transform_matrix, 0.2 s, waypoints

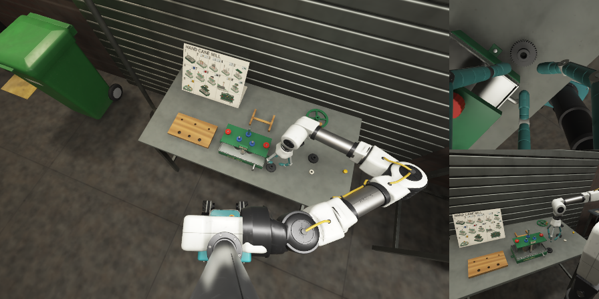R 367 -270 139, -1 0 -100, -99 17 1, 39, tips 0 -26 200, 22 13 199, -22 13 199. Base. Camera 33 -9 1150, 36 2 -93, 3 -100 -1
matrix: -0.165 -0.986 -0.007 0.367 -0.986 0.165 0.003 -0.270 -0.002 0.007 -1.000 0.139; gripper: 0.039; thumb: 0.000 -0.026 0.200; index: 0.022 0.013 0.199; middle: -0.022 0.013 0.199
base: 0.000 0.000 0.000

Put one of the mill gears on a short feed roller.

matrix: -0.044 -0.999 -0.008 0.367 -0.999 0.044 0.003 -0.270 -0.003 0.008 -1.000 0.073; thumb: 0.000 -0.026 0.199; index: 0.023 0.014 0.199; middle: -0.023 0.013 0.199
base: 0.000 0.001 0.000
